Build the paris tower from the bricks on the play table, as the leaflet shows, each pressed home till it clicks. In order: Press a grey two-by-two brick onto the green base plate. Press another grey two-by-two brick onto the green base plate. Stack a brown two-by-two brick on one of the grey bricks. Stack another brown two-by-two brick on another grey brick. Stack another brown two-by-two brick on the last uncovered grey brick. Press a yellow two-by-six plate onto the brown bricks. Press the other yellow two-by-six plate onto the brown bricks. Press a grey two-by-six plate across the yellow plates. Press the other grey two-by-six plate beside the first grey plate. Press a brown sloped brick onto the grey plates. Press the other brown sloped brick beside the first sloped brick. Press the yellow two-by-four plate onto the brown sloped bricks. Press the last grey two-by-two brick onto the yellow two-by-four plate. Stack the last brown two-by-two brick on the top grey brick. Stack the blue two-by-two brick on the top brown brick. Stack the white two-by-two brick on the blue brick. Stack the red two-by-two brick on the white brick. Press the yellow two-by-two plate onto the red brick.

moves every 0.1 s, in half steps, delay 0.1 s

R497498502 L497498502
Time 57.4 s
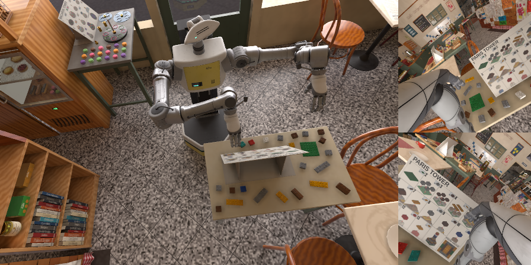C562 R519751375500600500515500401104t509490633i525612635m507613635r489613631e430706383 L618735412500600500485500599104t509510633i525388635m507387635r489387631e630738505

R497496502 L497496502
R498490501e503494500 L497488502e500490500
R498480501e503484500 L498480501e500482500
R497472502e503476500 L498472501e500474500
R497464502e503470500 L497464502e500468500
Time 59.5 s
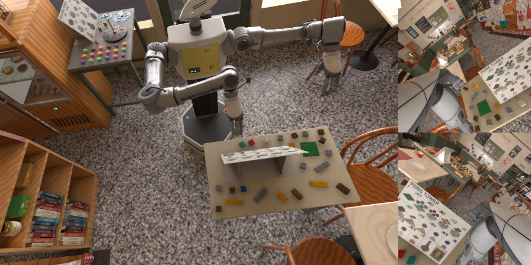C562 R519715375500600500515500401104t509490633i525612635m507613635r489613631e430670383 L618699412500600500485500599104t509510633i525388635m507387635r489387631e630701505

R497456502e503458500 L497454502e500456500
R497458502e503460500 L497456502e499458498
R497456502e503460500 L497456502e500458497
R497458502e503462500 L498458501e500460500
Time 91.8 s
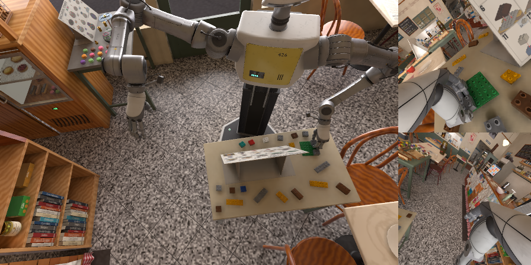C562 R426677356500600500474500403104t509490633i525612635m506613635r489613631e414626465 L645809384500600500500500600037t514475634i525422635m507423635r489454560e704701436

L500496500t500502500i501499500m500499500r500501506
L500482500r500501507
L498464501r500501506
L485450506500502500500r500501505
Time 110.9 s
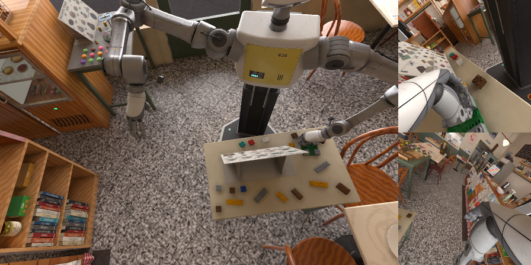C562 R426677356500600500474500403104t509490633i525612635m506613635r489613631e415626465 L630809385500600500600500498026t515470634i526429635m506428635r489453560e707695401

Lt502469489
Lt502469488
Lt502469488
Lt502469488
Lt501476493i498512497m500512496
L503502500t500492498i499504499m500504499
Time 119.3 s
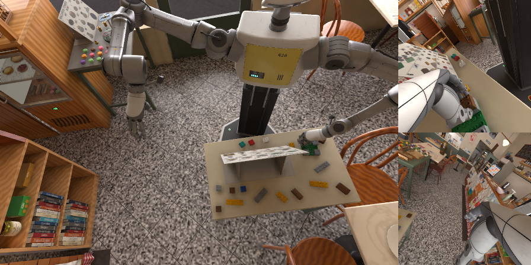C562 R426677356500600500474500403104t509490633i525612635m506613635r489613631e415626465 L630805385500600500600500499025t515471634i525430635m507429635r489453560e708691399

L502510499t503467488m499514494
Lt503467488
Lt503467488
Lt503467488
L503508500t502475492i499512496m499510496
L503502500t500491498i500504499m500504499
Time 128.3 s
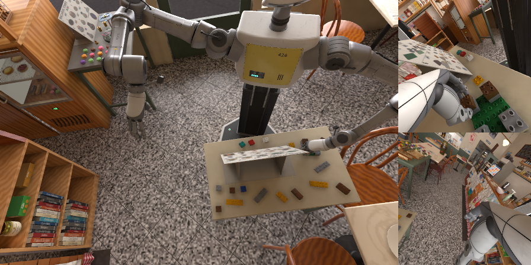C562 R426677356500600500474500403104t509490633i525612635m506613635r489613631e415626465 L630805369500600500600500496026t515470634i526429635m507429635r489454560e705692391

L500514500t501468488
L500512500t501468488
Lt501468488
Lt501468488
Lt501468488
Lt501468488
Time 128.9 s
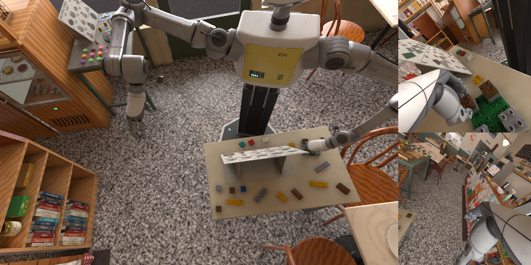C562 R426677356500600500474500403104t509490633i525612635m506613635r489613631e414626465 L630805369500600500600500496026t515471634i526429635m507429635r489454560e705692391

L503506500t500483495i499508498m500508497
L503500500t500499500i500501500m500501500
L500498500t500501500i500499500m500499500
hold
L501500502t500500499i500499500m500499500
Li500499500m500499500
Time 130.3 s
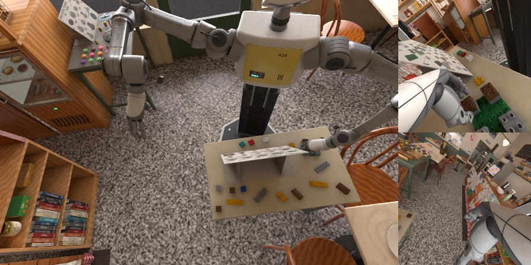C562 R426677356500600500474500403104t509490633i525612635m506613635r489613631e415626465 L630801369500600500600500496039t514477634i526422635m507422635r489456570e707687390

L512468509500472500500
L514478512500466500500
L514486512500464500500
L514492512498464501500
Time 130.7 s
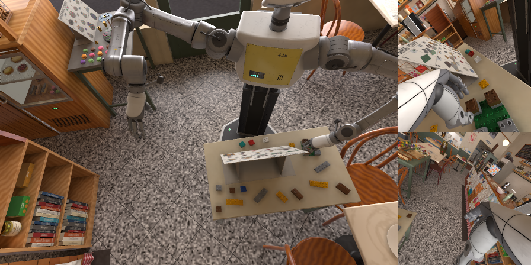C562 R426677356500600500474500403104t509490633i525612635m506613635r489613631e415626465 L632795370500600501598500518040t514478634i526422635m507422635r489457571e710682398

L514494512498462501500
L515496514497462500500
L516496511499462498500
L516498511499462498500
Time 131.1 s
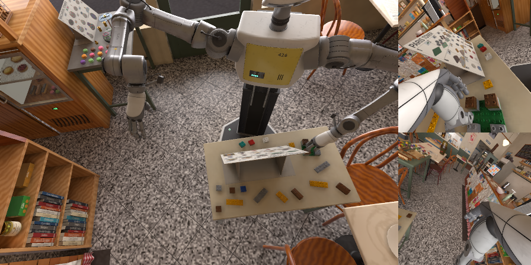C562 R426677356500600500474500403104t509490633i525612635m506613635r489613631e415626465 L635794373500600500589500545040t514478634i526422635m507422635r489457571e711683412

L516498511497462500500
L517498512497462500500e497510562
L515498514500462500500
L514500512500462500500
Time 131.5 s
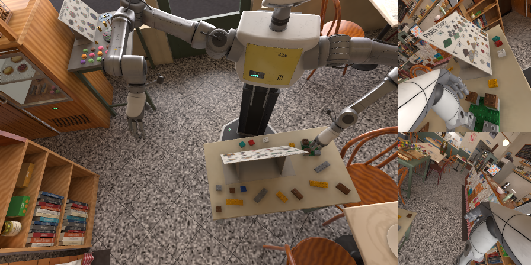C562 R426677356500600500474500403104t509490633i525612635m506613635r489613631e415626465 L639793375500600500573500568040t514478634i526422635m507422635r489457571e711684424

L517500512499462498500
L517500512497462500500
L515500514497462500500
L515500514499462498500
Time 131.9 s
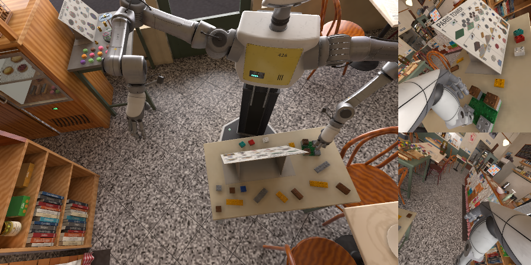C562 R426677355500600500474500403104t509490633i525612635m506613635r489613631e414626465 L642793377499600500551500586040t514478634i526422635m507422635r489457571e709687437

L515500514499462498500e486512545
L516500511500462500500e484514542
L516500511500464500500e481516544
L515502514499464498500e479518546
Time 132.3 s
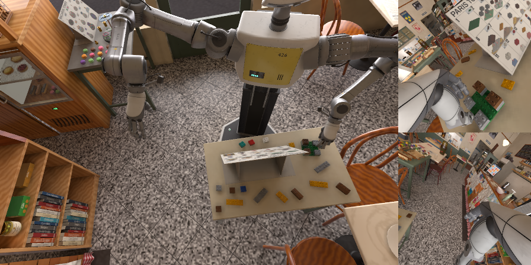C562 R426677356500600500474500403104t509490633i525612635m506613635r489613631e414626465 L645793379499600500525500597040t514478634i526422635m507422635r489457571e706689447

L517500512499462498500e476520545
L516500511500462500500
L514500512500462500500
L516502511499462498500
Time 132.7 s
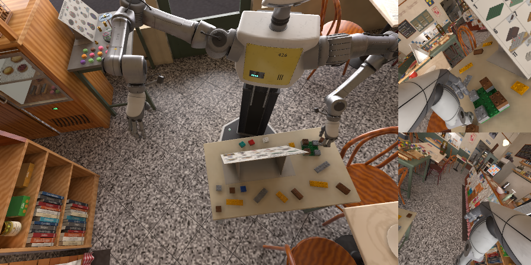C562 R426677356500600500474500403104t509490633i525612635m506613635r489613631e414626465 L649793381499600500497500600040t514478634i526422635m507422635r489457571e700693456

L516502511499462498500
L514502512500464500500e471524532
L516502511500464500500e472524529
L516502511499462498500e467526530
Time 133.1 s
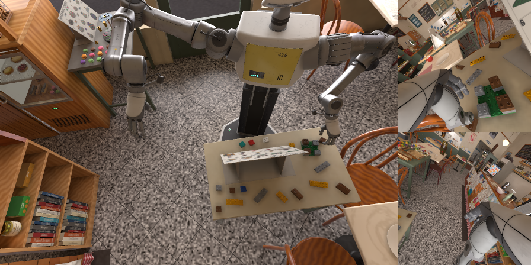C562 R426677356500600500474500403104t509490633i525612635m506613635r489613631e414626465 L652793384499600500469500595040t514478634i526422635m507422635r489457571e694698464

L516502511500462497500e464530529
L516504511502462499500e464530529
L516506511500462500500e462532526
L516506511499464498500
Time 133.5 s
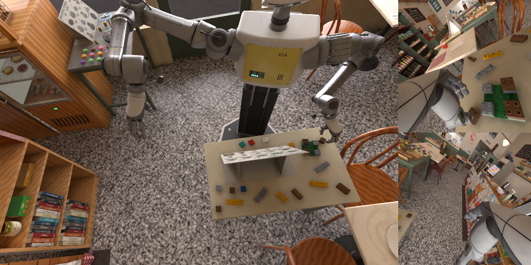C562 R426677356500600500474500403104t509490633i525612635m506613635r489613631e414626465 L655794386499600500443500582040t514478634i526422635m507422635r489457571e686704471

L514508509502466499500
L514510509502470499500
L513516508499476498500
L509522506500482500500
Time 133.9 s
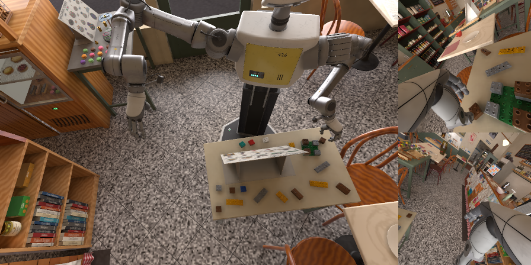C562 R426677356500600500474500403104t509490633i525612635m506613635r489613631e414626465 L658796388500600500425500566040t514478634i526422635m507422635r489457571e679710475

L505524504500488500500
L504520502e494512495
L504512502
L503504500
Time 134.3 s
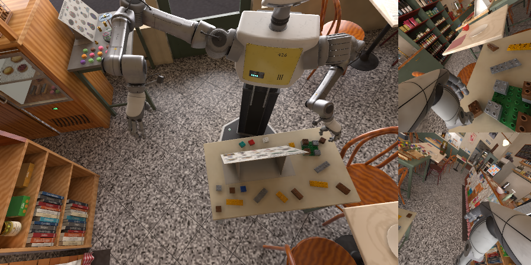C562 R426677356500600500474500403104t509490633i525612635m506613635r489613631e414626465 L659801389500600500420500560040t514478634i526422635m507422635r489457571e677713474

hold
hold
L500512500
L500526500
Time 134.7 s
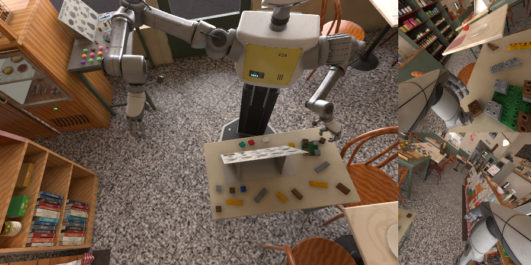C562 R426677356500600500474500403104t509490633i525612635m506613635r489613631e414626465 L659802388500600500420500560040t514478634i526422635m507422635r489457571e676714474

L500530500
L502528499
L501526502
L501524502t500498500i500502500m500502500e497510492
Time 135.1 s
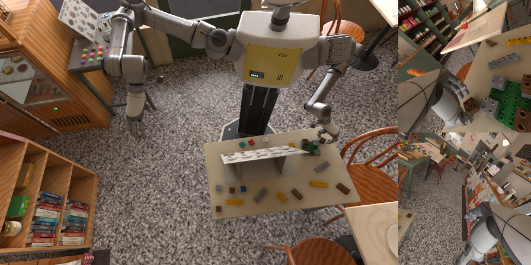C562 R426677356500600500474500403104t509490633i525612635m506613635r489613631e414626465 L659808388500600500420500560040t514478634i526422635m507422635r489457571e674717473

L501518502t501495500i500505500m500505500
L502512499m500505500
L503508500t501496500i500505500m500505500
Lt501497500i500505500m500505500
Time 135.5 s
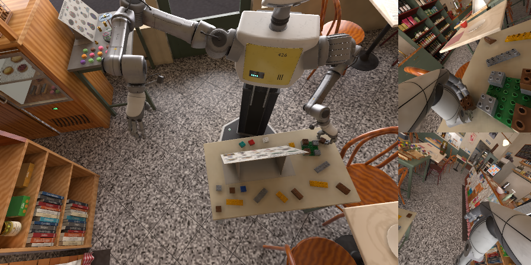C562 R426677356500600500474500403104t509490633i525612635m506613635r489613631e414626465 L659811388500600500420500560031t515473634i526427635m507427635r489457571e674718472

L501500502t500501500i500505500m500505500
Lt500495499i499503499m500503499
Lt502481495i498507498m500507497r500500498
Lt503468489i498512496m499512494r500500497
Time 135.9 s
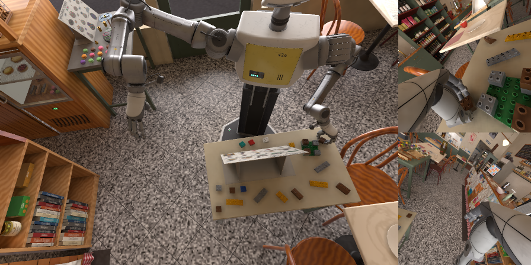C562 R426677356500600500474500403104t509490633i525612635m506613635r489613631e414626465 L659811388500600500420500560028t515473634i526429635m507429635r489457571e674718472

Lt504466488i498515495m499514494r500500497
Lt503467488i498517494m499516493r500500497
L502500499t503468488r500500497
L502502499t503468488r500500497
Lt503468488i498516495r500500497
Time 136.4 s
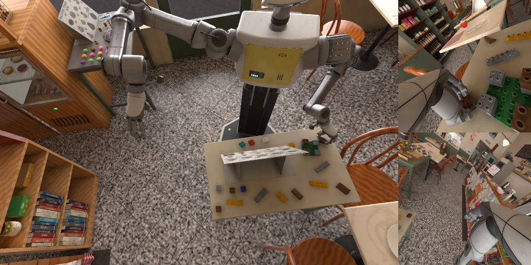C562 R426677356500600500474500403104t509490633i525612635m506613635r489613631e414626465 L659811388500600500420500560026t515471634i526429635m506429635r489456566e674718472

Lt503468488r500499497
Lt503468488r500499497
Lt503468488
L503492500t503468488r500499498
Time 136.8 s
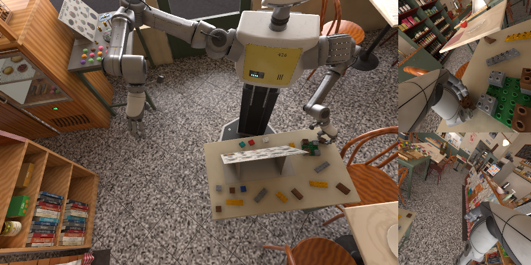C562 R426677356500600500474500403104t509490633i525612635m506613635r489613631e414626465 L659812388500600500420500560026t515471634i526429635m506429635r489456562e674718472

L503476500t503468488
L501460502500504500500t503468488r500499499
L500454500500512500500t502468488r500498499e530466503
L500456500500522500500t502468488
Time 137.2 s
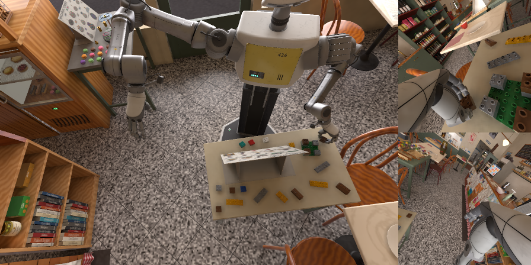C562 R426677356500600500474500403104t509490633i525612635m506613635r489613631e414626465 L659805388500600500422500562026t515471634i526429635m506429635r489454561e677714473

L500464500500530500500t502468488
L499470498501532502500t502468488
L497472500501534502500t502468488
L494474499500534500500t502468488e544452482
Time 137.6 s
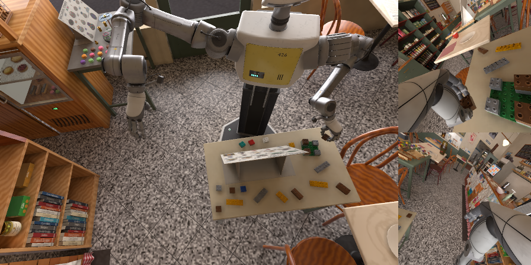C562 R426677356500600500474500403104t509490633i525612635m506613635r489613631e414626465 L659798388500600500437500578026t515471634i526429635m506429635r489453560e686704472

L490476497500534500500t502468488
L488478494498534501500t502468488
L485480494498534501500t502468488
L482486493501534502500t502468488
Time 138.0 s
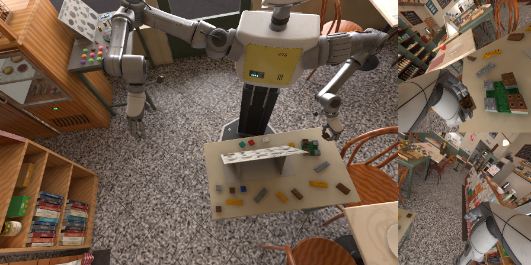C562 R426677356500600500474500403104t509490633i525612635m506613635r489613631e414626465 L656793387501600500459500591026t515471634i526429635m506429635r489453560e694695467

L478490491501534502500t502468488e530476467
L476496491498534501500t502468488e528482467
L477502492498534501500t502468488
L478508491501530502500t502468488
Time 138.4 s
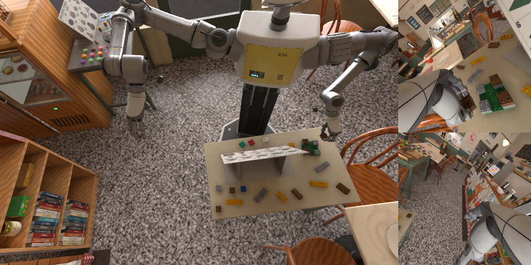C562 R426677356500600500474500403104t509490633i525612635m506613635r489613631e414626465 L651791385501600500484500599026t515471634i526429635m506429635r489453560e699692460

L480514493501526502500t502468488
L485518494500522503500t501468488
L490526497500516503500t501468488
L494526499500508500500t501468488
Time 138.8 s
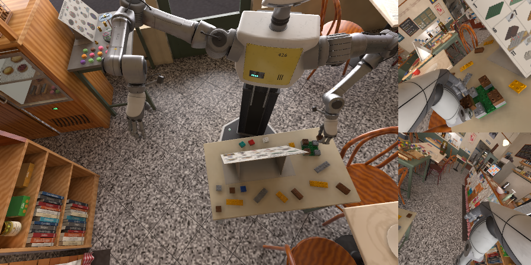C562 R426677356500600500474500403104t509490633i525612635m506613635r489613631e414626465 L647794384500600500503500600026t515471634i526429635m506429635r489453560e701694456

L498520501t501468488
L500510500t501468488
Lt501468488
Lt501468488
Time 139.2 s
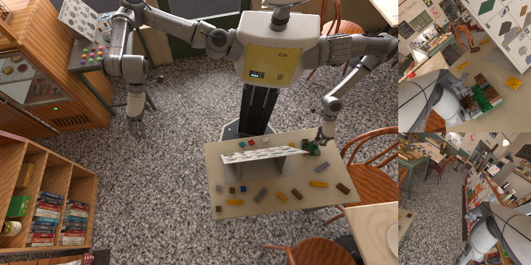C562 R426677356500600500474500403104t509490633i525612635m506613635r489613631e414626465 L646798383500600500505500600026t515471634i526429635m506429635r489453560e700696456

Lt501468488
Lt501468488
L503506500t501468488
L504516502t501468488e499506496
L501520502t501468488m500515494e498510497
L501520502t501468488
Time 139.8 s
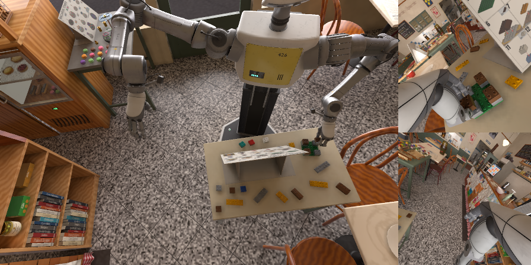C562 R426677356500600500474500403104t509490633i525612635m506613635r489613631e414626465 L647800383500600500505500600026t515471634i526429635m506429635r489453560e699698455

L501518502501502502500t501468488
L501512502t500468488
L501506502500500500500t500468489
L500504500t500468489
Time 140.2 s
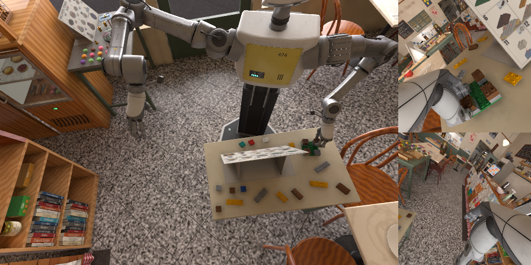C562 R426677356500600500474500403104t509490633i525612635m506613635r489613631e414626465 L647804384500600500506500600026t515471634i526429635m507429635r489453560e698699455

Lt500468488
L502500499t500468488
Lt500468488
L504500502t500468488
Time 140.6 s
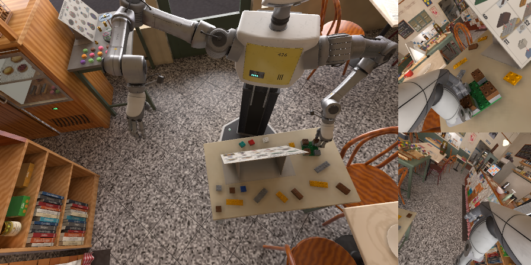C562 R426677356500600500474500403104t509490633i525612635m506613635r489613631e414626465 L647804383500600500505500600026t515471634i526429635m507429635r489453560e698700455

L504500505t500468488
L500500507t500468488
L498500504t500468488
L497500500t500468488
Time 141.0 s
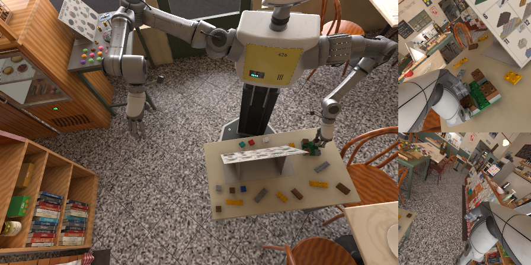C562 R426677356500600500474500403104t509490633i525612635m506613635r489613631e414626465 L647804384500600500505500600026t515471634i526429635m507429635r489453560e698700456

L498500497t500468488
L502502499t500468488
L503504500t500468488
L503508500t500468488
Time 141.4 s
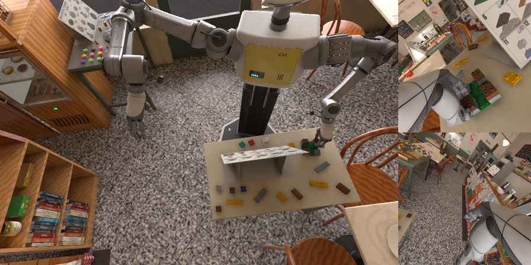C562 R426677356500600500474500403104t509490633i525612635m506613635r489613631e414626465 L647804383500600500505500600026t515471634i526429635m507429635r489453560e698700456

L503512500t500468488
L503516500t500468488
Lt500468488
L503510500t500468488
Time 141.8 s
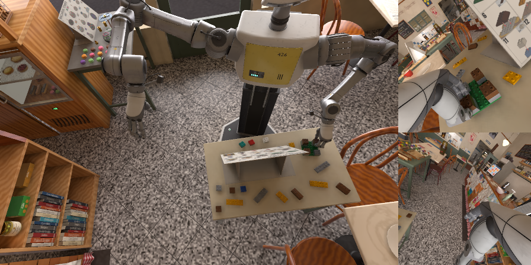C562 R426677356500600500474500403104t509490633i525612635m506613635r489613631e414626465 L647805383500600500505500600025t515471634i526430635m507429635r489453560e697701456

Lt500468488
Lt500468488i498515495
Lt500468488
L503508500t500483495i499508498m499508497
L503502500t500499500i499500500m500501500
L504498502t500501500i500499500m500499500
Li500499500
L501500502t500500499i500499500m500499500
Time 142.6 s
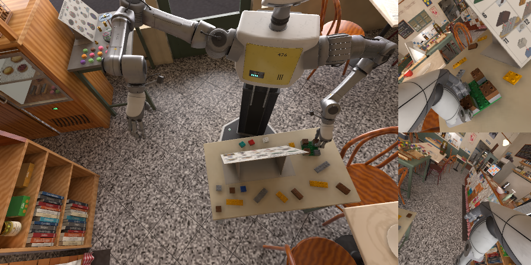C562 R426677356500600500474500403104t509490633i525612635m506613635r489613631e414626465 L647805383500600500505500600029t515474634i526428635m507428635r489453560e697700456

Li500499500m500499500
Lt499504500i500495500m500495500r500501501
Lt499503500r500502505
Lr500503507
Lt500500501r500503507
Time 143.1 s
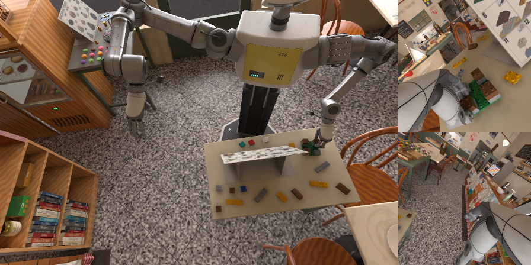C562 R426677356500600500474500403104t509490633i525612635m506613635r489613631e414626465 L647805384500600500505500600037t514477634i526423635m507423635r489455563e697701456

L501494502r500501506
L501482502
L501470502t500499500m499500500r500500503
L500458500e520468493
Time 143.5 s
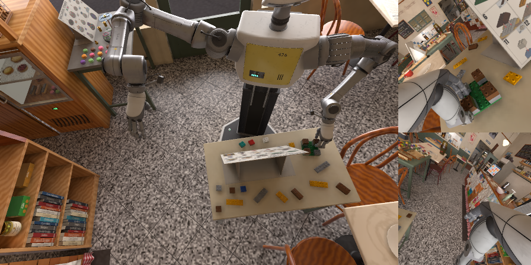C562 R426677356500600500474500403104t509490633i525612635m506613635r489613631e414626465 L647803384500600500505500600038t514476634i526423635m507423635r489456570e699698456

L502458499e518468491
L501470502e514476495
L501482502
hold
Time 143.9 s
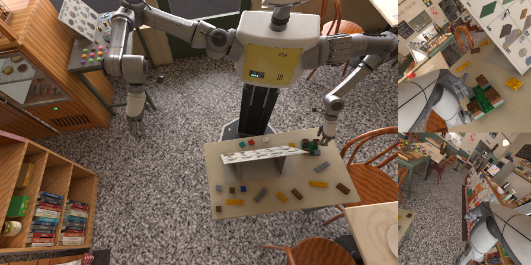C562 R426677356500600500474500403104t509490633i525612635m506613635r489613631e414626465 L647795384500600500505500600037t514476634i526423635m506423635r489457571e702693454

hold
hold
B501501496
B504504484
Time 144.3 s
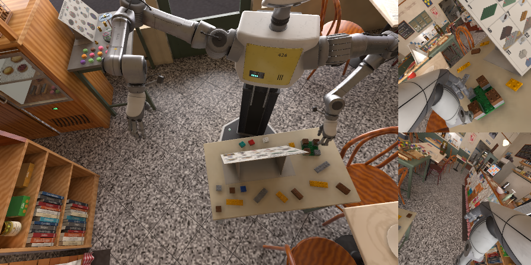C562 R426677356500600500474500403104t509490633i525612635m506613635r489613631e415626465 L647795384500600500505500600037t514476634i526423635m506423635r489457571e702692454

B509508467
B513512451
B515514441
B517515436
